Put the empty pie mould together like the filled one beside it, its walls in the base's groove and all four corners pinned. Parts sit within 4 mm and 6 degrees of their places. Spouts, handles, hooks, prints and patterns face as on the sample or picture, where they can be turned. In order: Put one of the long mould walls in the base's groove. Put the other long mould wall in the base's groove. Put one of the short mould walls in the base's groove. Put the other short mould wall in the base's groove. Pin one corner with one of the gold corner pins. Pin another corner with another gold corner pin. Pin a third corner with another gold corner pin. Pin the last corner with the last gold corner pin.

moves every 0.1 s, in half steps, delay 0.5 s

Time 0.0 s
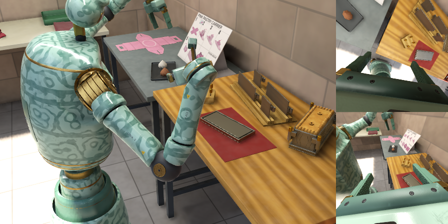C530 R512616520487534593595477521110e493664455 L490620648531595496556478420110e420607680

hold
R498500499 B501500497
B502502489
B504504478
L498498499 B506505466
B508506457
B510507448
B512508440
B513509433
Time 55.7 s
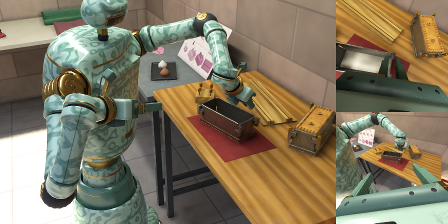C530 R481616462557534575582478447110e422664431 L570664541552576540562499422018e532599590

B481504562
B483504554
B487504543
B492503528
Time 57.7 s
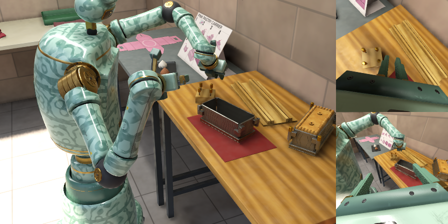C530 R498616500526534590595478481110e454664449 L548665607539574555582499443018e500598640

L492514503503506499500
L496506500500504500500
L497502501
hold
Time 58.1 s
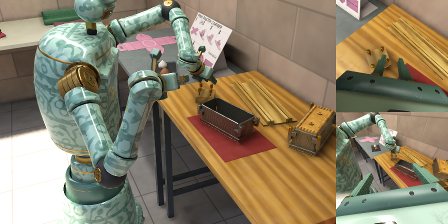C530 R498616500526534590595477481110e454664449 L540672609553569550570499428033e499599644

hold
hold
L502506505
L507514509502500501500
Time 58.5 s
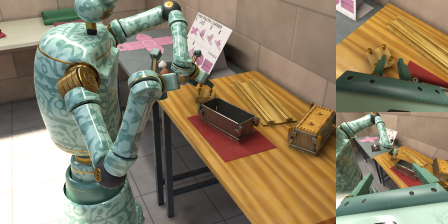C530 R498616500526534590595477481110e454664449 L538674610556567548566499425033e499599645

L511526515
L515532517501500498495
L514526514
L509516510
L504508506
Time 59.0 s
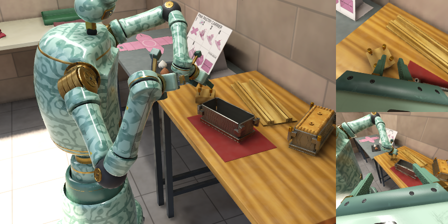C530 R498616500526534590595477481110e454664449 L539676611556567549566500425033e499601645

hold
hold
L498498499500500500472
hold
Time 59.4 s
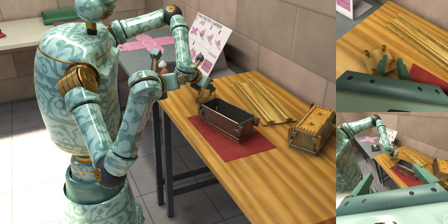C530 R498616500526534590595478481110e454664449 L542682614556567549566500425028e500605646

hold
hold
hold
hold
